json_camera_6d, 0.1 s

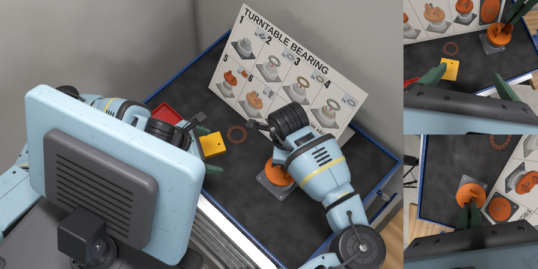R 208 64 1298, 7 45 89, 17 -88 43, 5. L 25 44 1333, 62 20 76, 27 85 -45, 106. Base. Camera 1332, -6 -45 -89
{"right": {"position": [0.208, 0.064, 1.298], "rotation": [-0.982, -0.124, 0.144, 0.175, -0.885, 0.432], "gripper": 0.005}, "left": {"position": [0.025, 0.044, 1.333], "rotation": [0.737, -0.480, -0.476, 0.267, 0.854, -0.447], "gripper": 0.106}, "base": [0.000, 0.000, 0.000]}

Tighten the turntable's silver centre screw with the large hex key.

{"right": {"position": [0.210, 0.063, 1.301], "rotation": [-0.756, -0.558, 0.342, 0.651, -0.698, 0.300], "gripper": 0.000}, "left": {"position": [0.026, 0.044, 1.333], "rotation": [0.739, -0.479, -0.474, 0.267, 0.854, -0.447], "gripper": 0.106}, "base": [0.000, 0.000, 0.000]}
